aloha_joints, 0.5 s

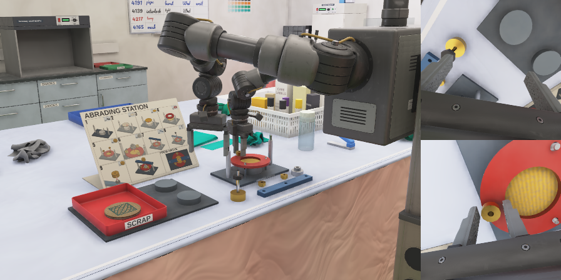R joints 88 -14 -140 36 -54 36 72, 651 -48 75, 0 0 -100, -99 15 0, 37. L joints 104 29 -118 104 -67 7 99, 519 233 172, 0 0 -100, 90 44 0, 110. Torso joints 788. Base. Camera -500 1137 596, 72 -64 -28, -67 -74 -2
[1.824, 0.508, -2.067, 1.814, -1.162, 0.123, 1.732, 1.00, 1.535, -0.247, -2.436, 0.625, -0.945, 0.635, 1.249, 0.33, 0.788, 0.000, 0.000, 0.000]

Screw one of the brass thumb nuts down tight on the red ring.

[1.823, 0.508, -2.067, 1.814, -1.161, 0.122, 1.733, 1.00, 1.539, -0.253, -2.466, 0.631, -0.922, 0.657, 0.098, 0.33, 0.789, 0.000, 0.000, 0.000]
